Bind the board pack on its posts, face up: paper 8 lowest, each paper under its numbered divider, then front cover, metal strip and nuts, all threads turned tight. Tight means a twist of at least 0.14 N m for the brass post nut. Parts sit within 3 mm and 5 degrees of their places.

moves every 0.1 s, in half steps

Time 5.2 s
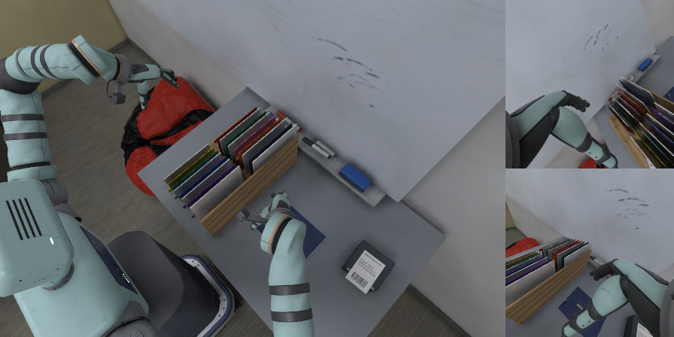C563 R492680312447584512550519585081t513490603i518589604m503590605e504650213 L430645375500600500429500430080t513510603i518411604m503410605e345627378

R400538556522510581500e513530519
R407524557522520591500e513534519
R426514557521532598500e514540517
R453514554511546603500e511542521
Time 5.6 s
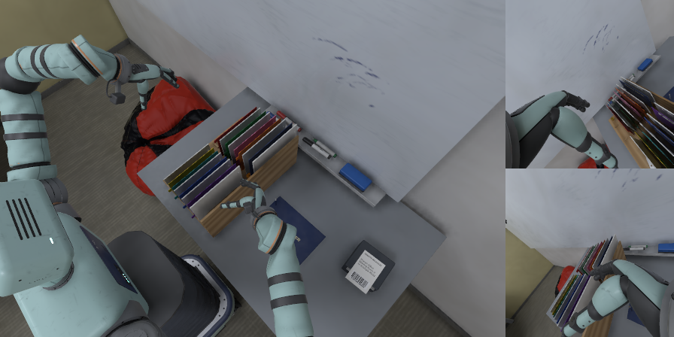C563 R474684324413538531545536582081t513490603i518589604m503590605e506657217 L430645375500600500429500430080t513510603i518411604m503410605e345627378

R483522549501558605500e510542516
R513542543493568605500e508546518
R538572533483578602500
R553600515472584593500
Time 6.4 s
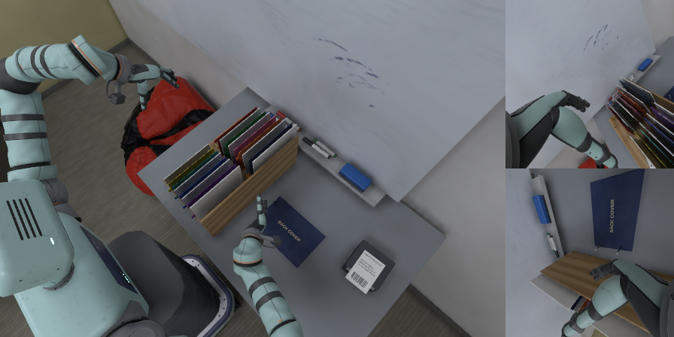C563 R492721331512485598507599514081t513490603i518589604m503590605e509676223 L430645375500600500429500430080t513510603i518411604m503410605e345627378

R515600444464568541500e498544520
R504590435464560532500e497544516
R494578431466550524500
R490564433467542516500
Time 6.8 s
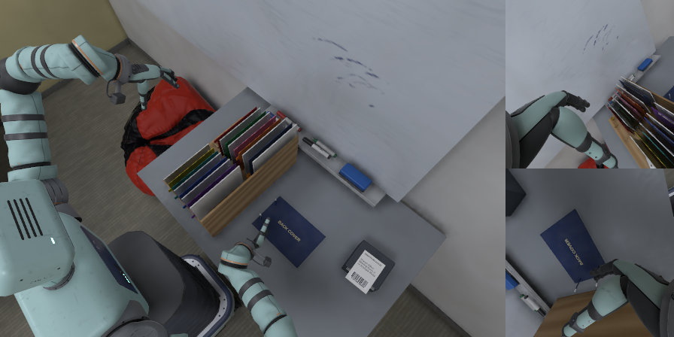C563 R493742316551516584486598490081t513490603i518589604m503590605e508685226 L430645375500600500429500430080t513510603i518411604m503410605e345627378

R487550438471536512500
R487536448476528509500
R487524460481520507500e495520506
R489516470486514504500
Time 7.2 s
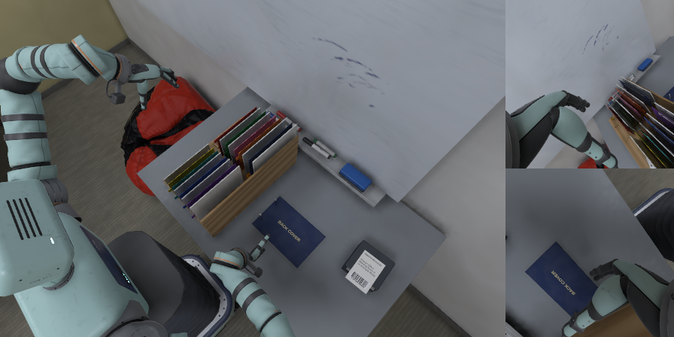C563 R491750305564532569477595478081t513490603i518589604m503590605e507690227 L430645375500600500429500430080t513510603i518411604m503410605e345627378

R493508483492508501500
R497502492
hold
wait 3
R498496499
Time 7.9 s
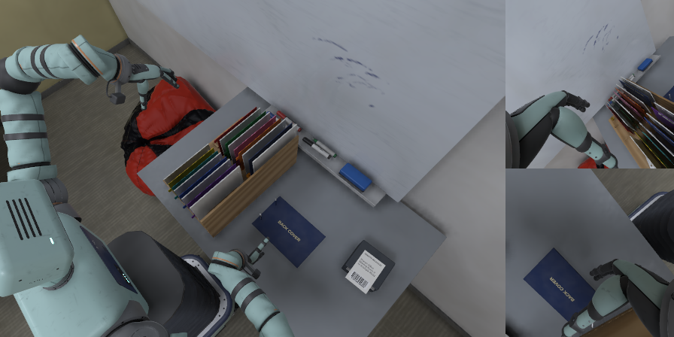C563 R491751304566534567476594476081t513490603i518589604m503590605e507691228 L430645375500600500429500430080t513510603i518411604m503410605e345627378

R498494499
hold
hold
hold
R498500499t500505501i500495501m500495500 L508514509504512501500t500495501i500505501m500505500
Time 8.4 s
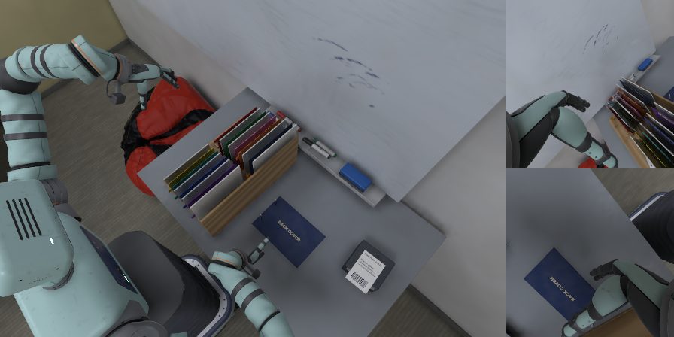C563 R491751304566534567476594476081t513490603i518589604m503590605e507691228 L430645375500600500429500430080t513510603i518411604m503410605e345627378

R497506497t500510501i500490501m500489500 L518534521508524499500t500490501i500510501m500511500
R498518499t500511501i500488501m500488500 L529556536513536498500t500489501i500512501m500512500
R499528502t500512500i500488500m500488500 L539574547517548496500t500488500i500512500m500512500
R497528500t500512500i500489500m500488500 L542582552519554493500t500489500i500511500m500512500
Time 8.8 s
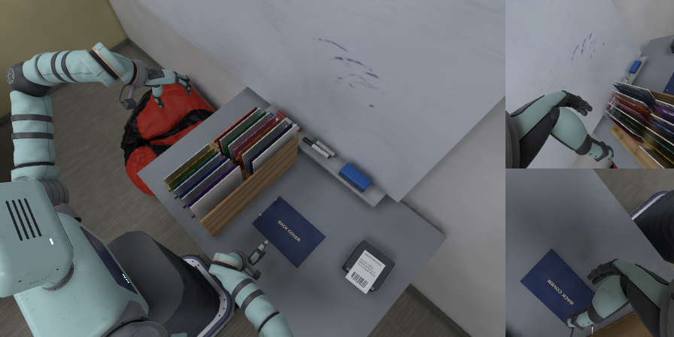C563 R491754303566534567476594476066t513500605i518578606m503579605e506693228 L435654382501600507415505447065t513500605i518422606m504422605e346637384

R497520497t500512500i500489500m500488500 L540584554519554493500t500489500i500511500m500512500
R498508499t500512500i500489500m500488500 L540586554519554490500t500488500i500511500m500512500
R498500499t500511500i500488500m500488500 L542590552518556489500t500489500i500512500m500512500
Rt500510500i500494500m500495500 L542592552516556488500t500490500i500512500m500512500
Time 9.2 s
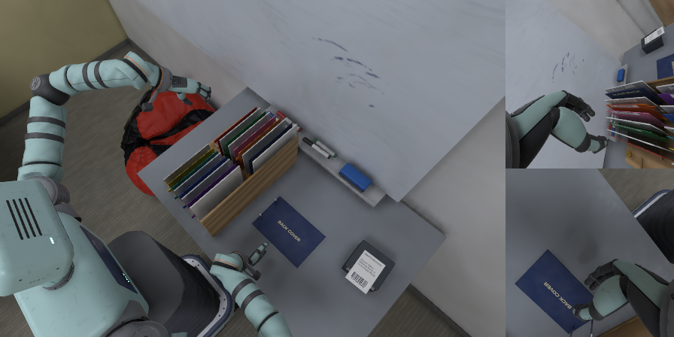C563 R491758304566534567476594476034t513516605i518562606m504562605e506695228 L447677396514597519401516494034t513485605i518438606m504438605e346654390

Rt500503500i500495500m500495500 L542594555514554483500t500490500i500506500m500505500
Rt500503500m500497500 L542596555513554482500t500497500i500505500m500505500
R498498499t500503499i500495499 L541598557510554482500t500496500
Rt500502500i500499500 L542598558510554482500t500498499i500504499m500502499
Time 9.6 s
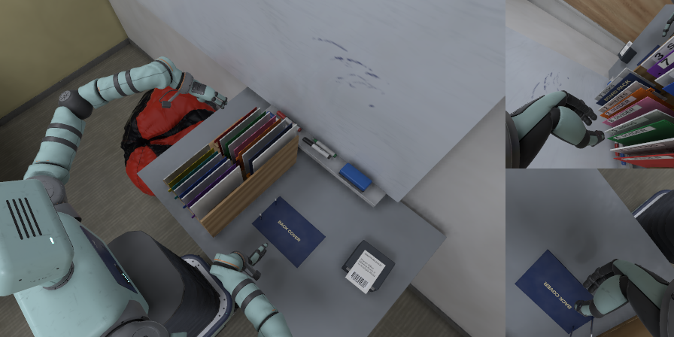C563 R491758304566534567476594476024t513521605i518556605m504557605e506695228 L457698408534592517410526536019t513478605i518446606m504446606e353675392

L541598557509552481500t501491498i500506498m500503499
Ri500501500 L534596546507546483500t500498500i500501500m500501500
L528586532506536487500t500494499i500503499m500502500
L517562514505520491500t499502501i500497501m500499501
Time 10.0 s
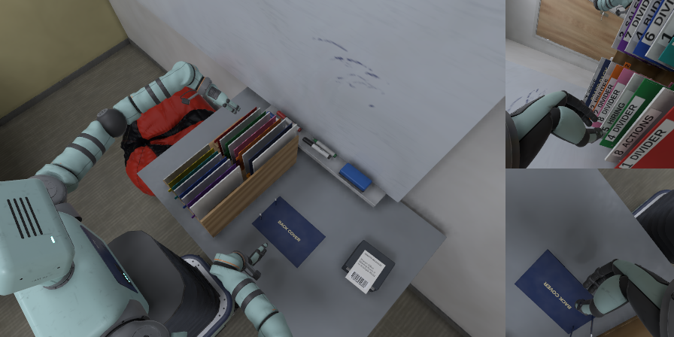C563 R491758304566534567476594476022t513522605i518556605m504557605e506695228 L464717419548587508429534562011t513473604i518449605m504448605e374690386

L504538501503508497500m500499500
L497512497
hold
L497496497t500501500
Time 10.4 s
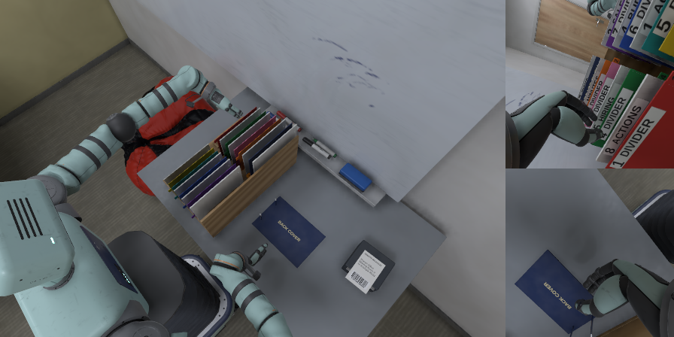C563 R491758304566534567476594476022t513522605i518556605m504557605e506695228 L466725420551586505435535567014t512474605i518447605m504447605e379691384

hold
hold
hold
L498494496
L497492495
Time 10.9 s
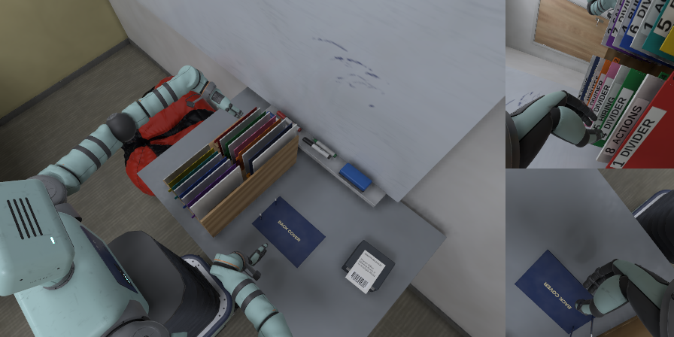C563 R491758304566534567476594476022t513522605i518556605m504557605e506695228 L466725420551586505434535567015t512475605i518447606m504447605e379691384

L497492495
hold
hold
L501512493
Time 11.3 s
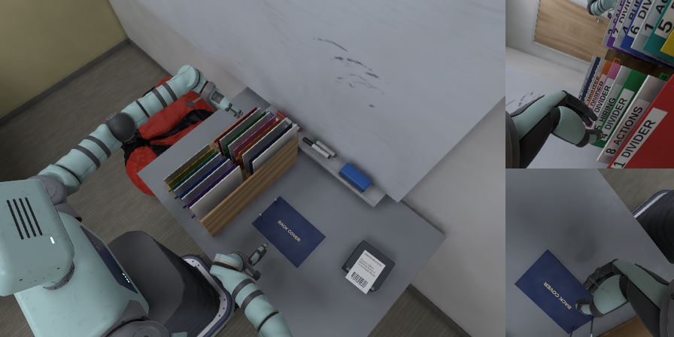C563 R491758304566534567476594476022t513522605i518556605m504557605e506695228 L466725419551586506434535567015t512475605i518447606m504447605e378691384

L504526490
L505536488
L506540487
L505536488
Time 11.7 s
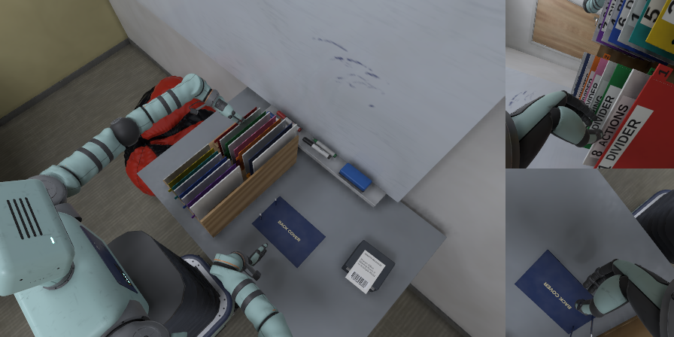C563 R491758304566534567476594476022t513522605i518556605m504557605e506695228 L468734417551586505435535567015t512475605i518447606m504447605e381695382

L504528490
L501522493
L498516496
L498508496
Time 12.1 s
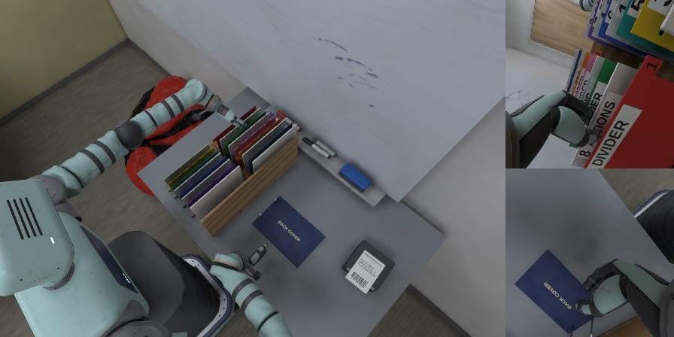C563 R491758304566534567476594476022t513522605i518556605m504557605e506695228 L469739417551586505435535567015t512475605i518447606m504447605e384696380

hold
L495496496
Lt500497500i500503500m500502500
Lt500495500i500506500m500505500
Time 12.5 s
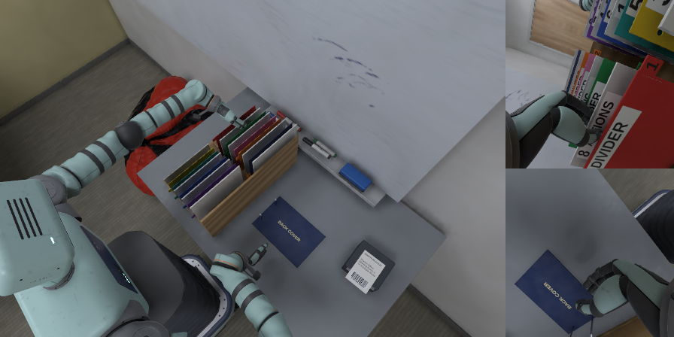C563 R491758304566534567476594476022t513522605i518556605m504557605e506695228 L469739417551586505434535567014t512474605i518448606m504447605e384697380

Lt500495500
Lt500495500i500506500m500505500
Lt500495500i500506500m500505500
Lt500495500i500505500m500505500
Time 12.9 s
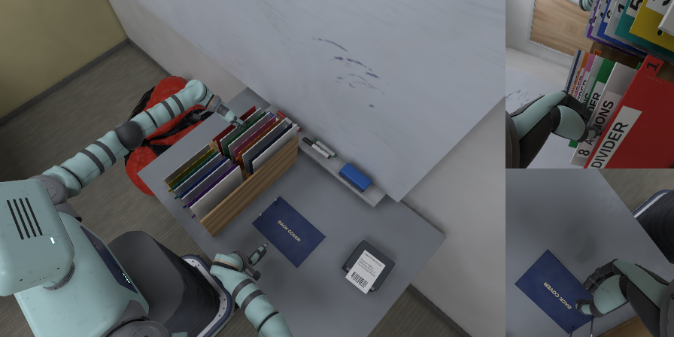C563 R491758304566534567476594476022t513522605i518556605m504557605e506695228 L469739417551586505434535567002t512469605i518455606m504453606e384697380

Lt501496498i500504498m500501499
Lt502489495i499507496m500502498
Lt502482492i499510495m500504497
hold
Li499511495m500505497
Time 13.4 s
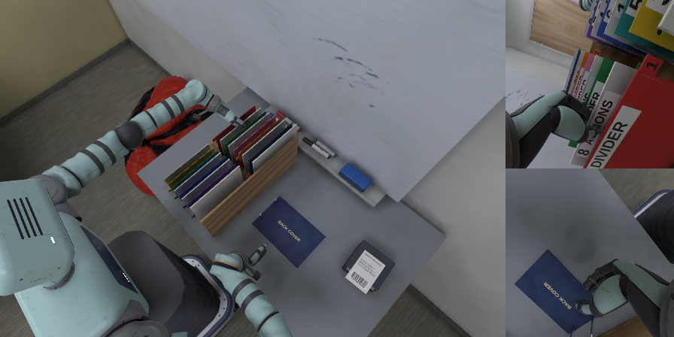C563 R491758304566534567476594476022t513522605i518556605m504557605e506695228 L469739417551586506434534567000t512467604i518456605m503453605e384697380

hold
hold
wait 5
L498480496506500505500
L500464494514500512500
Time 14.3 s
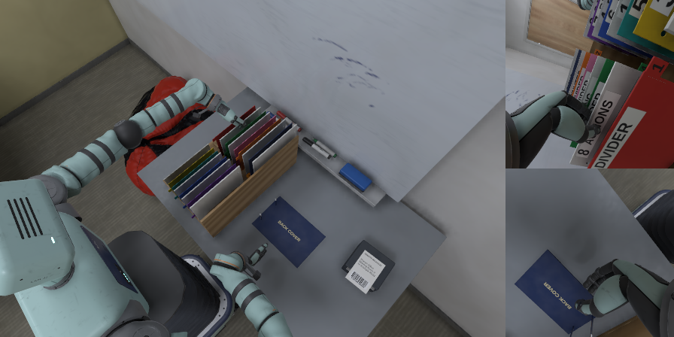C563 R491758304566534567476594476022t513522605i518556605m504557605e506695228 L469737417548587508433530568000t512467604i518456605m503453604e383696381

L500444494521500518500e480462523
L499426492524500524500
L499412492524500524500
L500400494520500520500
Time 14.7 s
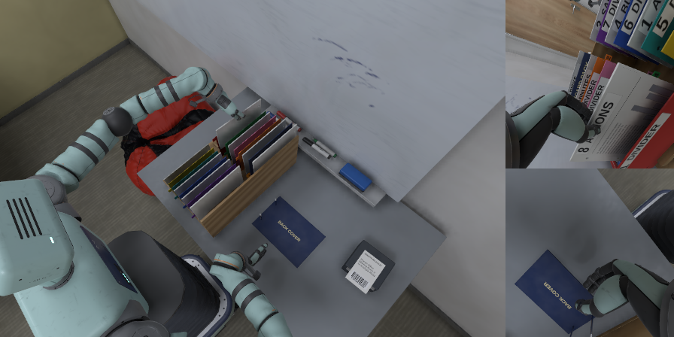C563 R491758304566534567476594476022t513522605i518556605m504557605e506695228 L469721416533591525430506571000t512467604i518456605m503454604e378686386

L498394496512500513500
L500394494
L502394489500498500500
L508396475498492499500
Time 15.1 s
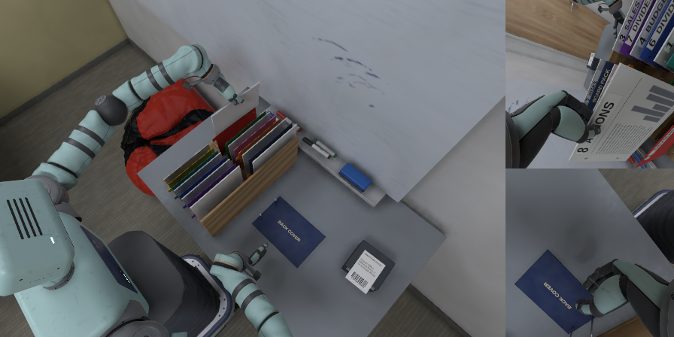C563 R491758304566534567476594476022t513522605i518556605m504557605e506695228 L469698415529592528429501570000t512467604i518456605m503454604e379673386

L519398451494484498500e504446498
L529400427491478495500e500446497
L534404416491472492500
L537406413491470492500
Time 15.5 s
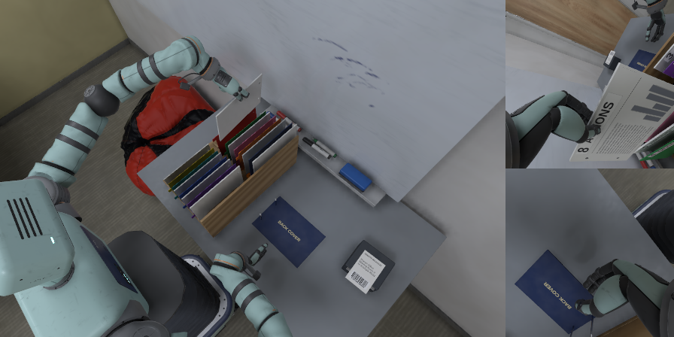C563 R491758304566534567476594476022t513522605i518556605m504557605e506695228 L476677399527592528417507556000t512467604i518456605m503454604e379661386

L539406410491470492500
L539408410491470492500
L538410408489470491500
L538410408492470491500
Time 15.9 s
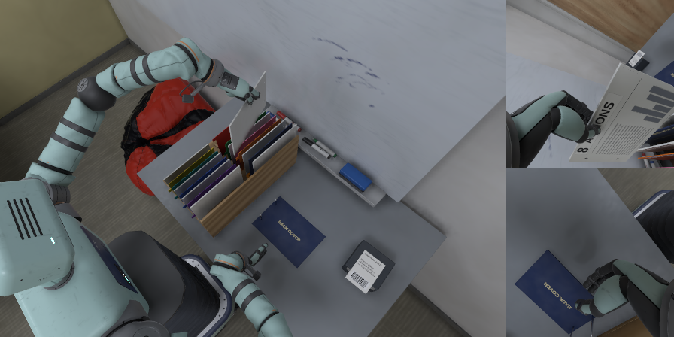C563 R491758304566534567476594476022t513522605i518556605m504557605e506695228 L486657379526592528407516534000t512467604i518456605m503454604e384648381

L540412405492470491500
L540412405491468489500
L539414404492468488500e545430428
L539416404495468488500
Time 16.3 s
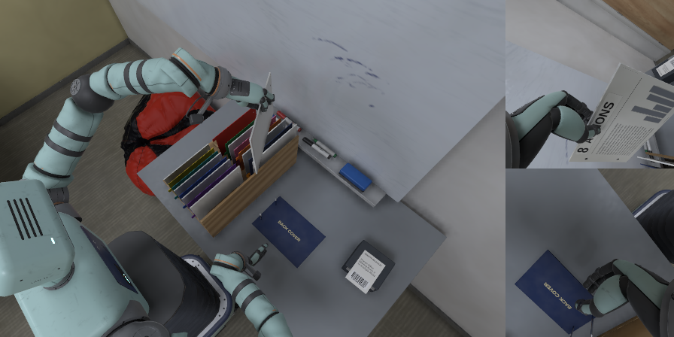C563 R491758304566534567476594476022t513522605i518556605m504557605e506695228 L495639358526592530403524510000t512467604i518457605m503454604e394632367

L539418404495468488500
L539424407495468488500
L530438423498474490500
L519456448499482492500
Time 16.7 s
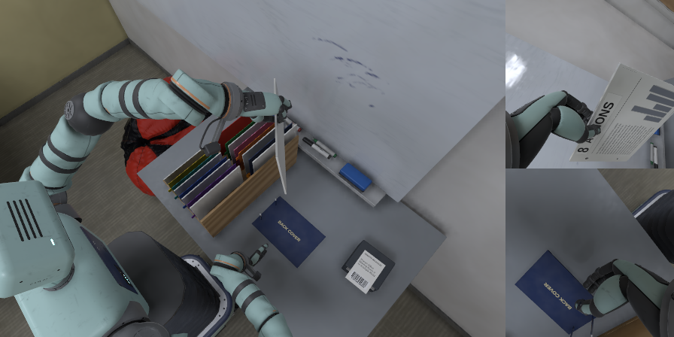C563 R491758303566534567476594476022t513522605i518556605m504557605e506695228 L503625341526591533405530490000t512467604i518457605m503454604e404622345

L508476475500490494500
hold
hold
L493498502t503483493
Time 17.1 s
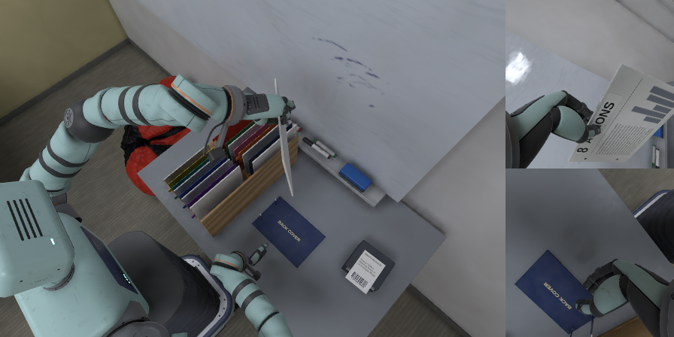C563 R491758304566534567476594476022t513522605i518556605m504557605e506695228 L504623338526591533406532486000t512467604i518457605m503454604e406621339

hold
hold
hold
hold
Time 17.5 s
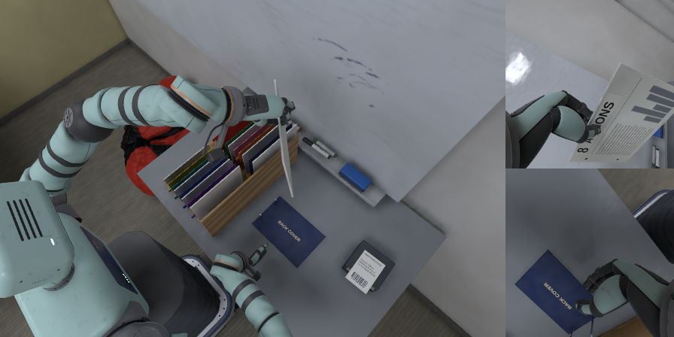C563 R491758303566534567476594476022t513522605i518556605m504557605e506695228 L504623338526590534406532486000t512467604i518456605m503454604e406621339

L495498503
L493498505
hold
hold
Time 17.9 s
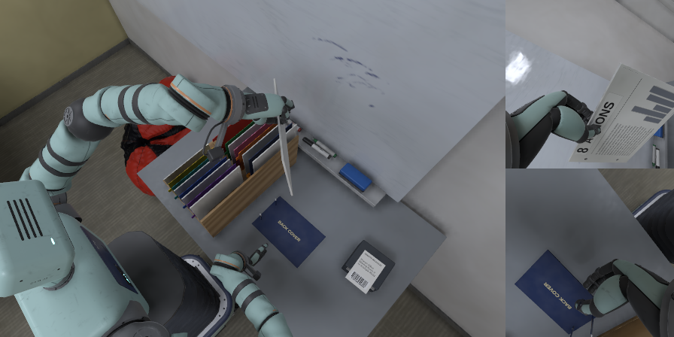C563 R491758304566534567476594476022t513522605i518556605m504557605e506695228 L504623339526590533406532486000t512467604i518456605m503454604e406621340

hold
L494488498499498492500
L494482498500496482500
L496486499499494470500
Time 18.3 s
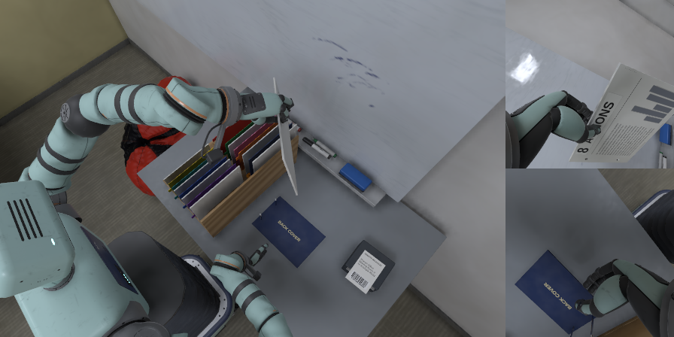C563 R491758303566534567476594476022t513522605i518556605m504557605e506695228 L504621338532589534409539485000t512467604i518457605m503454604e404620342

L496496499499492465500
L495508496498492469500
L495516496498496477500
L497510497e492500509
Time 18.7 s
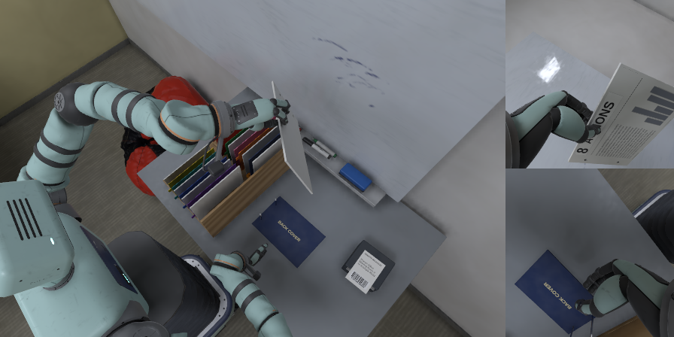C563 R491758304566534567476594476022t513522605i518556605m504557605e506695228 L505623338550579535421558480000t512467604i518457605m503454604e399619349

hold
L496496499
hold
R497494500501500498500
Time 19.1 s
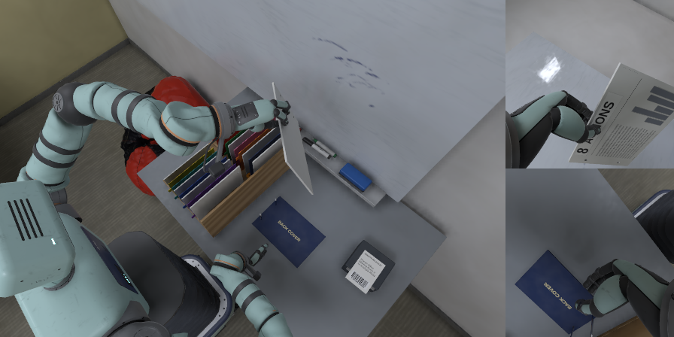C563 R491758303566534567476594476022t513522605i518556605m504557605e506695228 L505623338550579535421558480000t512467604i518457605m503454604e398619349

R502482504507502492500
R506468511514506483500
R514452517524508473500
R520438523530510463500
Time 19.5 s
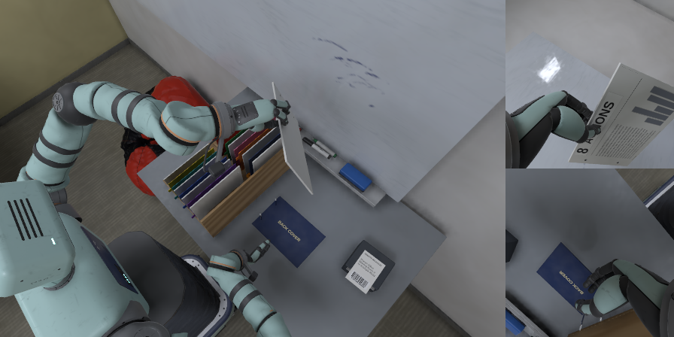C563 R494750306573514567490599490022t513522605i518556605m504557605e505697228 L505623338550579535421558480000t512467604i518457605m503454604e398619349

R520432526534512458500
R520430526534512458500
R522430527533514457500
R522430527531514455500
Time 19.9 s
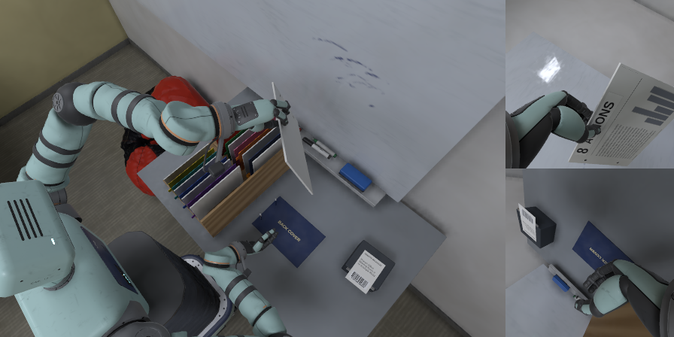C563 R500734312577474558522597513022t513522605i518556605m504557605e503703231 L505623338550579535421558480000t512467604i518457605m503454604e398619349

R522428527530512454500
R523428528528512453500e494506534
R523430528527512451500
R525428530525512450500
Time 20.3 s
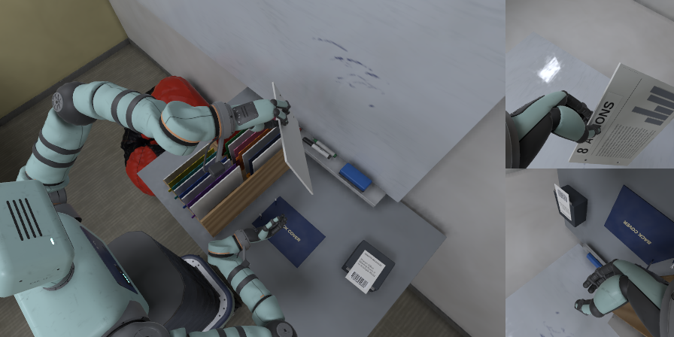C563 R505719317568442544552581527022t513522605i518556605m504557605e501705238 L505623338550579535421558480000t512467604i518457605m503454604e398619349

R526428528524512452500
R527428527522512450500
R527428527519512451500
R527426527519512451500e503472545
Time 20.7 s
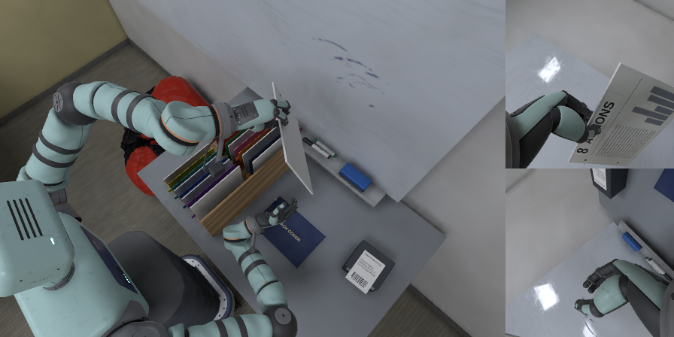C563 R511701323540411524583546532022t513522605i518556605m504557605e501703246 L505623338550579535421558480000t512467604i518457605m503454604e398619349

R526426528518512449500
R527426527515512449500
R527426527512512450500
R529424525512512450500
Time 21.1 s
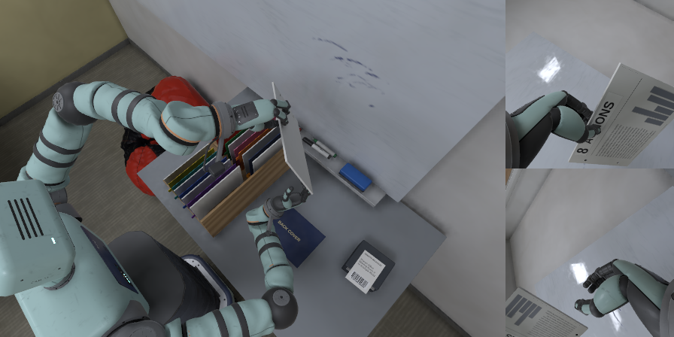C563 R516687329508401512596511527022t513522605i518556605m504557605e502696256 L505623338550579535421558480000t512467604i518457605m503454604e398619349

R530422526509512450500
R527422527509512450500
R523422523508512454500
R515424519505510461500e487462542
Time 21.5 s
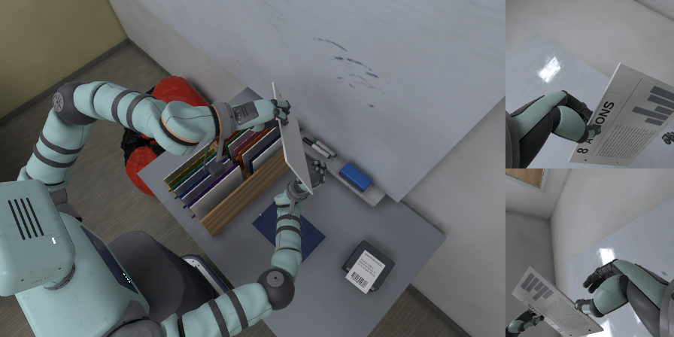C563 R522670334470405505594472518022t513522605i518556605m504557605e500689265 L505623338550579535421558480000t512467604i518457605m503454604e398619349

R499432513501506477500e496458526
R485440505501502490500
R480450501
R480458501t500504500i500498500m500497500
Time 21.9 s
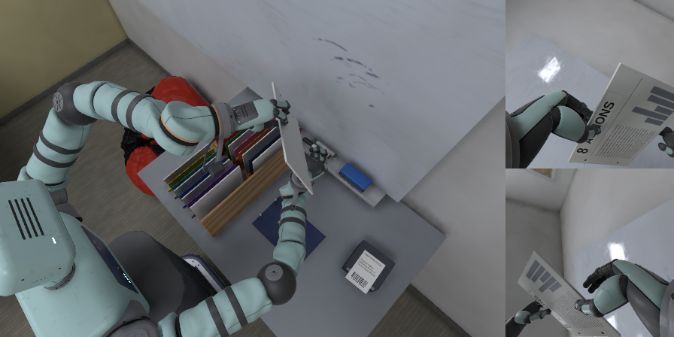C563 R520656336460409505591461515022t513522605i518556605m504557605e500680268 L505623338550579535421558480000t512467604i518457605m503454604e398619349

R484470500t500506500i500495500m500495500
R489478501t500506500m500495500
R493488502t500506500i500495500m500495500
Rt500505500i500495500m500495500
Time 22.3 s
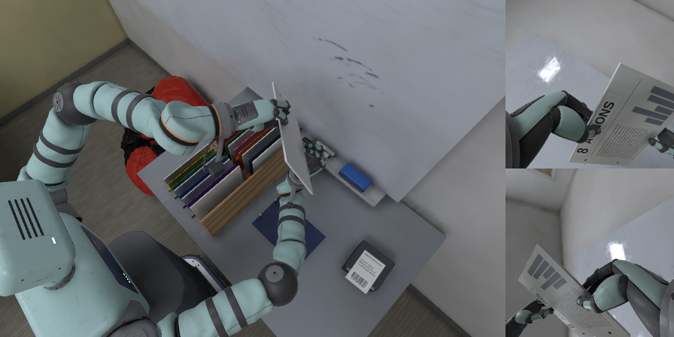C563 R518653337460408505591461515010t513529605i518551605m504551606e501677267 L505623338550579535421558480000t512467604i518457605m503454604e398619349

R496496499t500505500i500495500m500495500
Rt500505500i500495500m500494500
Rt500506500i500495500m500494500
Rt500501500i500494500m500499500
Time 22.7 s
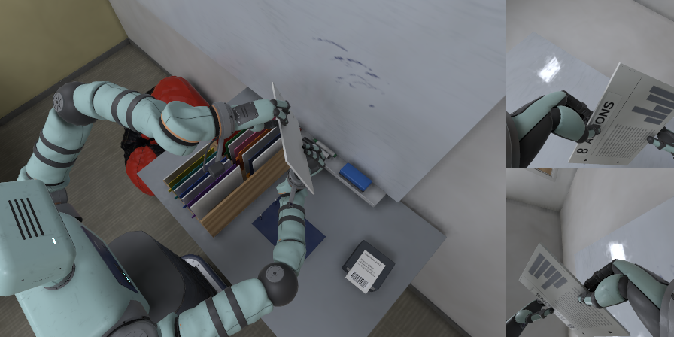C563 R518653336460408505591461515001t513532606i518546606m503546606e501677267 L505623338550579535421558480000t512467604i518456605m503454604e398619349

Rt501513495i499493497m500496497
Rt503525488i499486493m500493495
Rt504533481i498482489m501490494
Rt504531482
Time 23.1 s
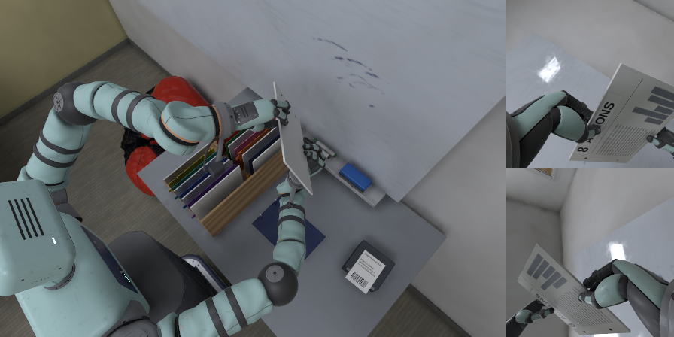C563 R518653336460408505591461515000t513535604i520545605m504546605e501677267 L505623338550579535421558480000t512467604i518457605m503454604e398619349

Ri496481490m501488494
Ri497480489
hold
R493496499
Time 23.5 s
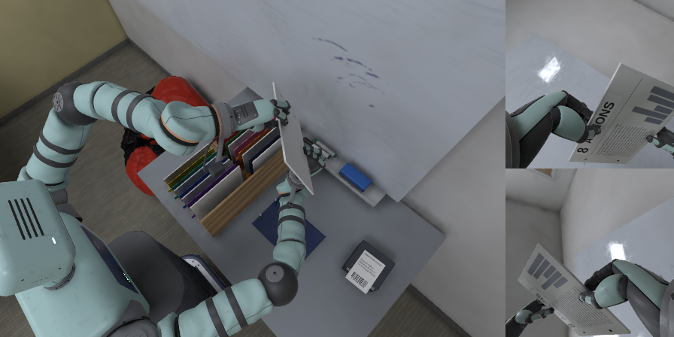C563 R518653336460408506591461515000t513535604i517545605m508545605e501677267 L505623338550579535421558480000t512467604i518457605m503454604e398619349

hold
R496496499
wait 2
Lt502491497i499505498m501502499
Lt500501500i500501500m500501500
Rt505530483m497487493 Li500499500m500499500
Lt500501500i500498500m499498500
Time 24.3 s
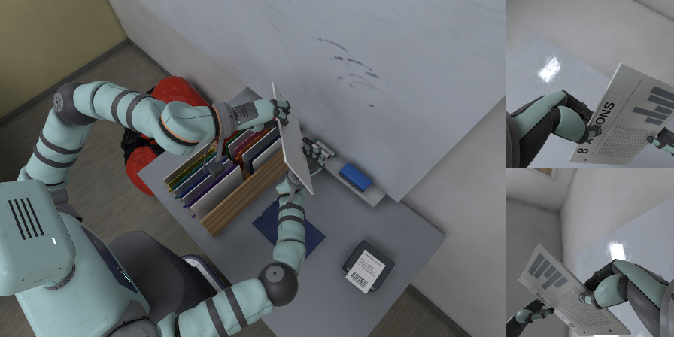C563 R518653336460408505591461515000t513535604i517545605m506545605e501677267 L505623338550579535421558480002t512469604i518456605m503453604e398619349

Lt500501500i500498500m500497500
Rt506531483m501490495 Lt500502500i500497500m500497500
L496498499t500505500i500494500m500496500
Li500494500m500497501
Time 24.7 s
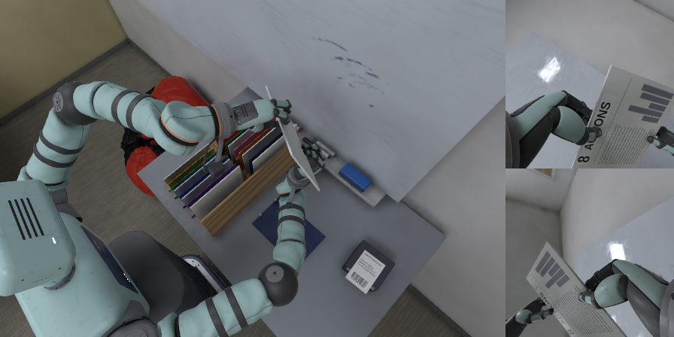C563 R518653336460408505591461515000t514534604i517545605m502544605e501677267 L505623338550579535421558480007t512471604i518453605m503450604e398619349

hold
Lm500499501
L490488496
L482474490
